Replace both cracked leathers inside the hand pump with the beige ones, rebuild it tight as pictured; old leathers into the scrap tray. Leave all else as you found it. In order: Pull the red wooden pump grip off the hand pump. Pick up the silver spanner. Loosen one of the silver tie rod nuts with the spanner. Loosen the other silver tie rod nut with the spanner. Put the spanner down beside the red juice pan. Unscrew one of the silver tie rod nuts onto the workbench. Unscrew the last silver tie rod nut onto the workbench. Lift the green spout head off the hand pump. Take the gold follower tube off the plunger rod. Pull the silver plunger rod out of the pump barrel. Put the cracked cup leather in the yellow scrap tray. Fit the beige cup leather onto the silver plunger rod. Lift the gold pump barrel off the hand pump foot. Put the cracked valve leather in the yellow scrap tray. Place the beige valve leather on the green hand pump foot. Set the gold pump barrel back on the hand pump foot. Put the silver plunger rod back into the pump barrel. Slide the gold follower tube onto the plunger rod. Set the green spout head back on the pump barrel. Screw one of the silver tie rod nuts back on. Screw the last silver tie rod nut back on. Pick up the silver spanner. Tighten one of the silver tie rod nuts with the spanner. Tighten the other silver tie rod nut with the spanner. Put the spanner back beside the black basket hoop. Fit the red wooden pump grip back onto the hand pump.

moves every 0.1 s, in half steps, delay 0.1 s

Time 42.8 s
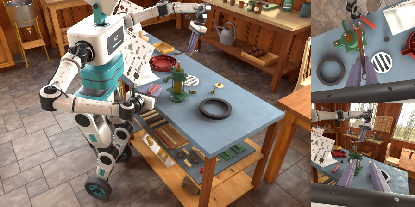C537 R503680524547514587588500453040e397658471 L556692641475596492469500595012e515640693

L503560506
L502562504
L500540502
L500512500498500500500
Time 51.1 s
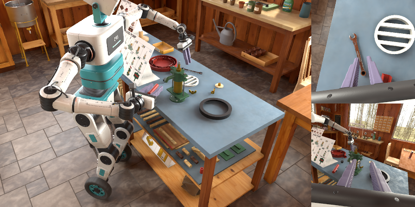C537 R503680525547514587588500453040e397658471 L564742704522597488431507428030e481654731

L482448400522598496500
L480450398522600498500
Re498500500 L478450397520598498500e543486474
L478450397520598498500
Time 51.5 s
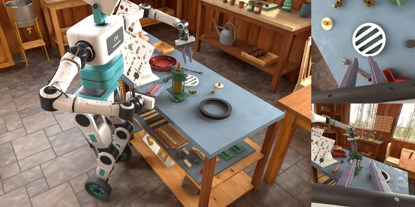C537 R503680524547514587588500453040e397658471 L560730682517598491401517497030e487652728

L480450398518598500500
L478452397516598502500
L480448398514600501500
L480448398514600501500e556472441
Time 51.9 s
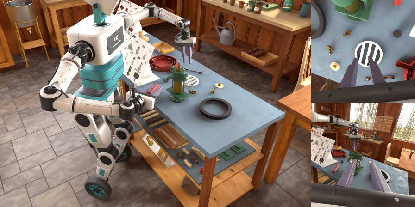C537 R503680525547514587588500453040e397658471 L555719659512599494428513568030e499648718

L478450397514600501500e557470431
L478450397512600503500e554470425
L480450398510600505500
L480450400508600503500
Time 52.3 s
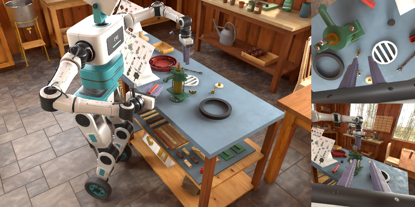C537 R503680525547514587588500453040e397658471 L551707636506600497496503600030e512642701

L479456404506600503500
L482466412506596505500
L485486428506580505500
L489504445504558504500
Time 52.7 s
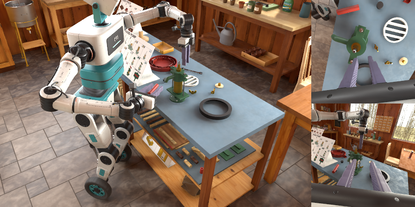C537 R503680524547514587588500453040e397658471 L547698615501600499565500576030e519638683

L494524463500530502500e509504467
L496538482
L499528494
L500510498
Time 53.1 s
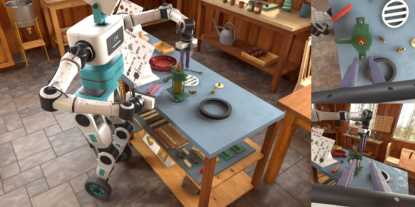C537 R503680524547514587588500453040e397658471 L545704608499600500579500562030e520640679

hold
hold
L500518500
L500536498
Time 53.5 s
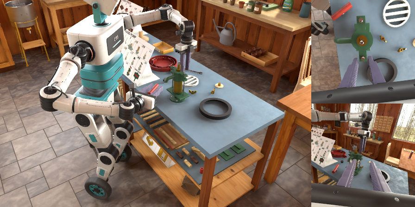C537 R503680524547514587588500453040e397658471 L545706608500600500578500562030e520641679

L500534498
L500520500
L500508500
hold
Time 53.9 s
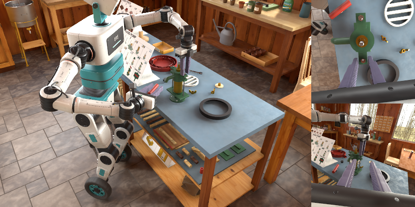C537 R503680525547514587588500453040e397658471 L545711608500600500578500562030e520643679

hold
L500500500500502500470
hold
L500500500500500500500
hold
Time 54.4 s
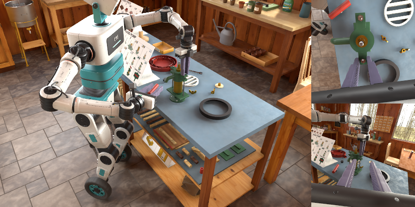C537 R503680524547514587588500453040e397658471 L545711608500600500579500561013e521643679

hold
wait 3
L500500500500452500500
L500498500500404500500
L500498500500388500500
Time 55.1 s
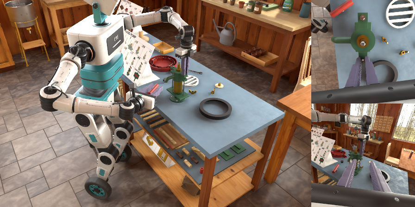C537 R503680524547514587588500453040e397658471 L546711608500600500560500580012e521643679

L500498500500386500500e498488502
L500498500500386500500
L500498500500388500500
L500498500500388500500
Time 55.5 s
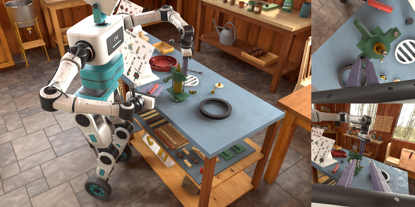C537 R503680524547514587588500453040e397658471 L546711608500600500489500599012e520642679

L500498500498388500500
L500498500498386500500e498488502
L500498500500386500500
L500498500500388500500
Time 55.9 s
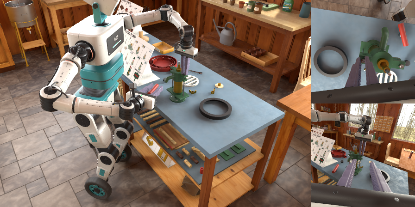C537 R503680524547514587588500453040e397658471 L546711608500600500411500546012e520640679

L500498500500388500500
L500498500500386500500
L500498500500386500500e498488500
L500498500500388500500
